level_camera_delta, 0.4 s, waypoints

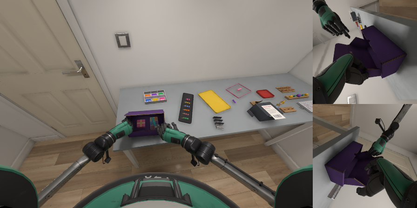R 51 492 277, -15 34 93, -99 0 -16, 42, tips 15 8 125, 15 86 126, 6 43 77, -10 40 67, -21 39 60. L -166 511 318, -12 34 93, -99 1 -14, 0, tips 16 -42 124, 17 -54 125, 6 -45 62, -10 -43 56, -22 -41 51. Base. Head 0 48. Camera 640, 0 75 66, 100 0 0

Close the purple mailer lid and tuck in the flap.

R500500500500500500554t500480498i506519498m498563548r497559556l492560546 L500501500500500500500t500486495i501513494m500501501r500500500l500500500 B500500500
